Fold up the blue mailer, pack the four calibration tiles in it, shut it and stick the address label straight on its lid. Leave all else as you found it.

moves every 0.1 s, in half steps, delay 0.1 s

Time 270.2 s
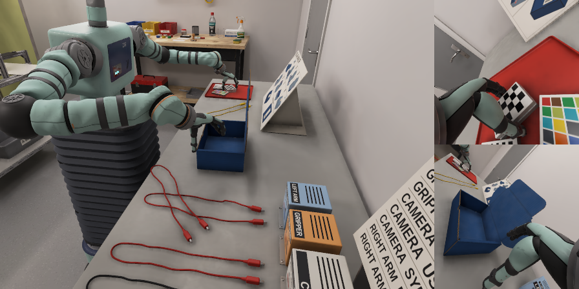C530 R498594421520597516576474560081t513489603i517589604m504590605e403557380 L525628639502600501403502475061t512498604i518425605m503424606e428580639

Lt501486500i500507500m500503499
Lt501479498i500511499m501504499
Li500513499
Lt501479497i499515498m500507499
Lt502479497m500508499
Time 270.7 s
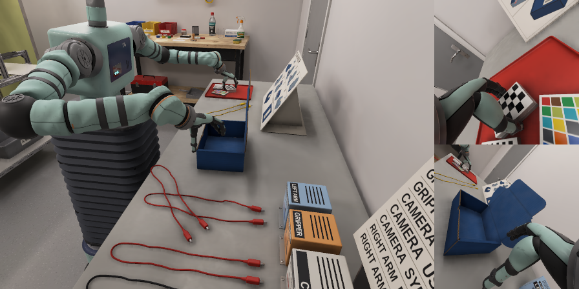C530 R498594421520597516576474560081t513489603i517589604m504590605e403557380 L525627639502600501403502475051t512492605i518429605m504428605e428580639

hold
Lt502478497
hold
L499490502
L499472502
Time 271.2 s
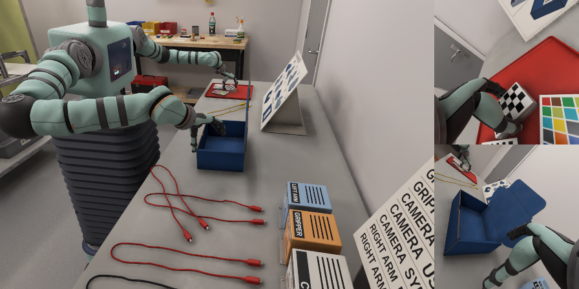C530 R498594421520597516576474560081t513489603i517589604m504590605e403557380 L525627639501600501403502475051t512493605i517430605m503429605e428580639

L488460508501508498500
L468458521500522500500
L448470533500536500500e451468522
L435486543500546500500e445480517
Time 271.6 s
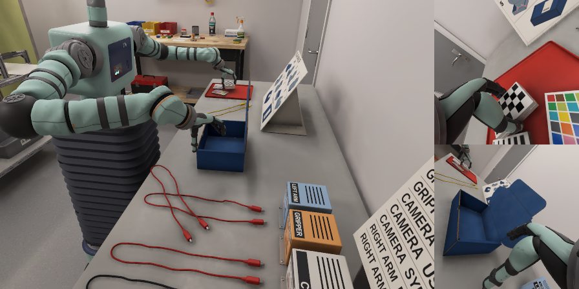C530 R499594421520597516576474560081t513489603i517589604m504590605e403557380 L522621642502600501402502483051t513493605i517430605m503429605e424575642

L439496544498544499500
L455498533498534499500
L472498519500520500500
L487498507502510501500
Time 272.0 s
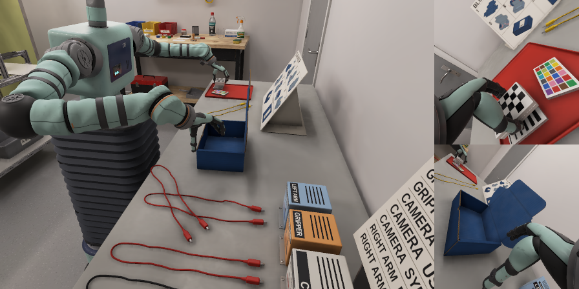C530 R498593421520597516576474560081t513489603i517589604m504590605e403557380 L510620650503600500401503513051t513493605i517430605m503429605e414572645

L493498502
hold
hold
hold
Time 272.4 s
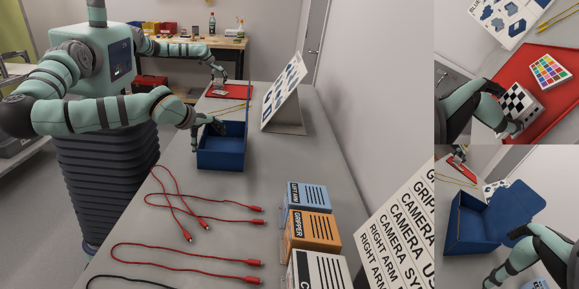C530 R498594421520597516576474560081t513489603i517589604m504590605e403557380 L508620651502600500402502518051t513493605i517430605m503429605e413572645

hold
L500510500500496500500
L501524498500494500500t500483498i500511499m500505499
L500520497t500494500i500504500m500502500
L498510499t500501500i500499500m500499500
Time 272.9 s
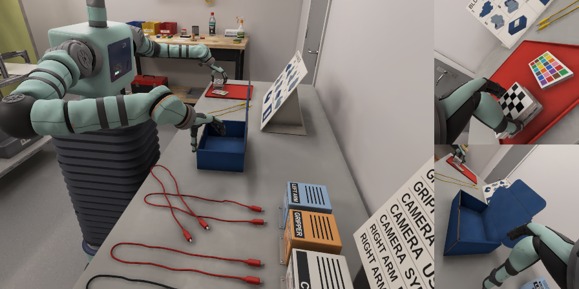C530 R498594421520597516576474560081t513489603i517589604m504590605e403557380 L509623651502600500401502515051t513493605i517430605m503429605e414574644

Lt500501500i500499500m500499500
L498500499t500501500i500498500m500498500
L498508499t500502500i500498500m500497500
L500514500t500505500i500494500m500494500
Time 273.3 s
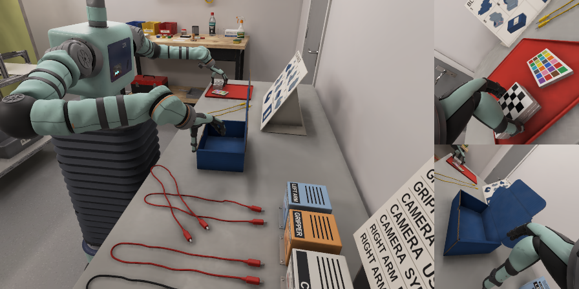C530 R498594421520597516576474560081t513489603i517589604m504590605e403557380 L509625651502600501401502515055t512495604i518428605m503427605e414575644

L500510500t500505500m500495500
Lt500503500m500497500
hold
Lt501498500i500503500m500503500
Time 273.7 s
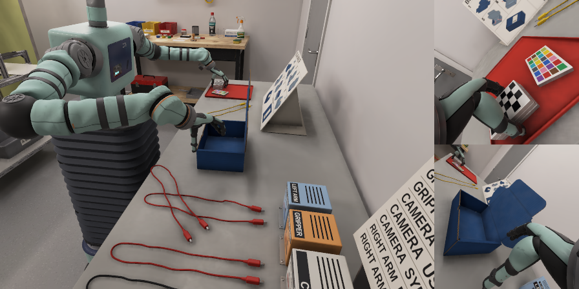C530 R498594421520597516576474560081t513489603i517589604m504590605e403557380 L509628651502600501401502515065t512499605i518422605m503422605e414576643

Lt501492500i500509500m500509500
Lt501498500i500502500m500501500
Lt501490500i500505500m500503500
Lt501482499i500510500m500505500
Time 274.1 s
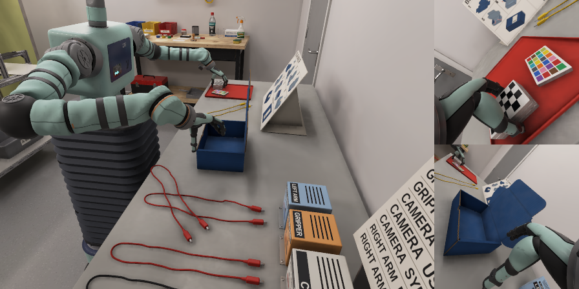C530 R498594421520597516576474560081t513489603i517589604m504590605e403557380 L509628651502600501401502515057t513496605i518427605m503426605e414576643

Lt501477498i500514499m500508499
hold
Lt501478497i500514498m500508499
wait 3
L497482500
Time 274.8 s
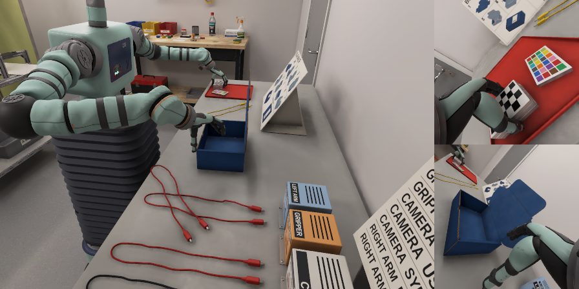C530 R498594421520597516576474560081t513489603i517589604m504590605e403557380 L509627651501600501401501515051t513493605i518430605m503429605e414576643

L498464499498496499500
L499456489498484499500
L499460476500470500500
L500476462500456500500
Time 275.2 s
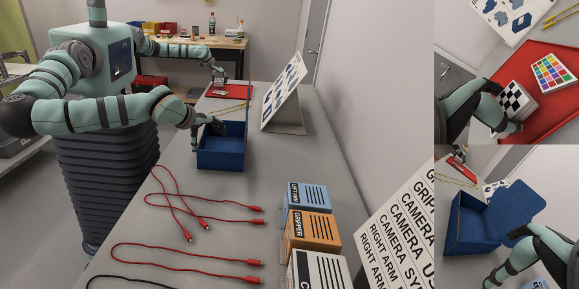C530 R498594421520597516576474560081t513489603i517589604m504590605e403557380 L509621649502600500400502506051t513493605i518430605m503429605e413572645

L500490452500444500500e503500500
L502496450500438500500e512520492
L502498450498438499500
L503498451498438499500
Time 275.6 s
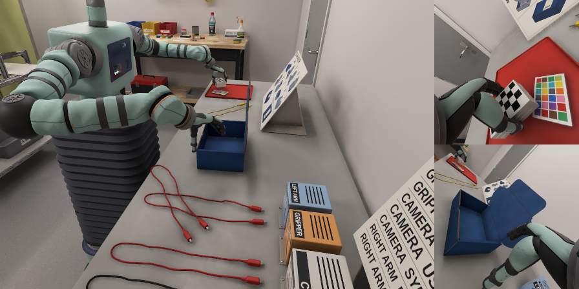C530 R498594421520597516576474560081t513489603i517589604m504590605e403557380 L510620640501600501406502465051t513493605i518430605m503429605e413571645

L502498450498436499500
L502498450500436500500
L503496451500440500500
L503496461500454500500
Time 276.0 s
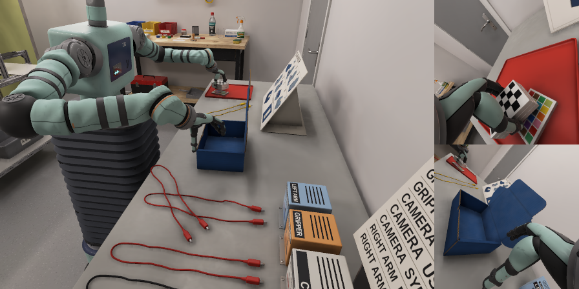C530 R498594421520597516576474560081t513489603i517589604m504590605e403557380 L510620629502600502433502426051t513493605i518430605m503429605e423579641

L500496474500470500500
L498498486499484502500
L498498496499494502500
L497498500500498500500
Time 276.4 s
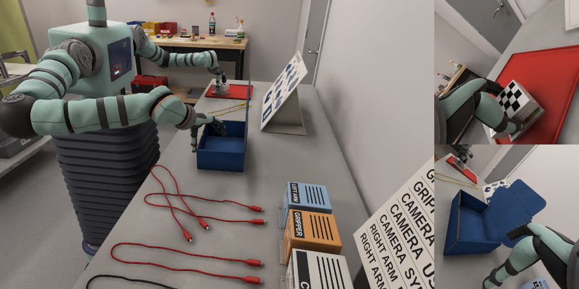C530 R498594421520597516576474560081t513489603i517589604m504590605e403557380 L511620624501600502449502414051t513493605i518430605m503429605e430585635

hold
L498496499
hold
L497498500
L497510500500498500500
L497522500500496500500t502483498i499510499m501505499
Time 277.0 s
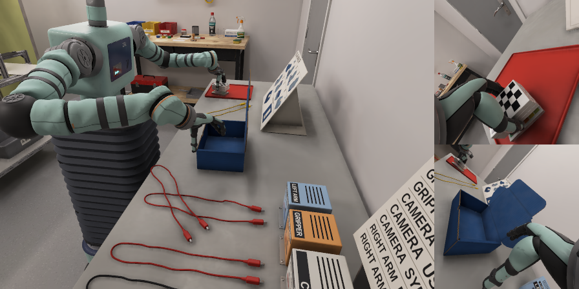C530 R498594421520597516576474560081t513489603i517589604m504590605e403557380 L511621624501600502450503414051t513493605i518430605m503429605e431585635

L497520500t501494500i500503500m500502500
L499510502t500501500i500499500m500499500
L497502500t499501500i500499500
L497500500t499502500i500498500m500498500
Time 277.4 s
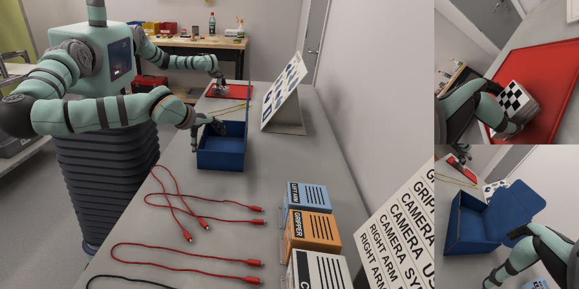C530 R498594421520597516576474560081t513489603i517589604m504590605e403557380 L511625624501600502451503413053t513494605i518429605m503428605e430587634

L497510500t500502500i500498500m500497500
L497516500t500505500i500494500m500494500
L499510502t500506500i500494500
L499502502t500504500
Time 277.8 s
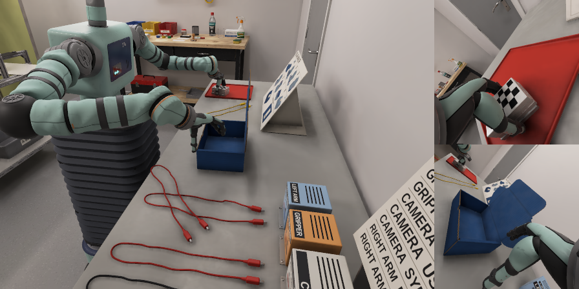C530 R498594421520597516576474560081t513489603i517589604m504590605e403557380 L511627624501600502451503413059t513497605i518425605m503425605e430588634

hold
Lt500498500i500504500m500503500
Lt500492500i500510500m500509500
Lt500489500i500511500m500511500
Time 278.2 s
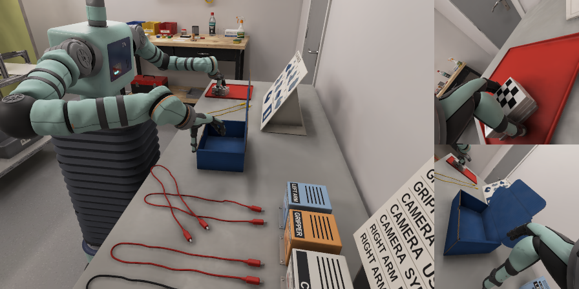C530 R498594421520597516576474560081t513489603i517589604m504590605e403557380 L511627624501600502451502413064t513500605i518424605m503423605e430588634

Li500505500m500505500
Lt500499500i500499500m500504500
Lt500493500i500505500m500502500
Lt501485499i499511499m500505499
Lt501478498i499514498m500506498
hold
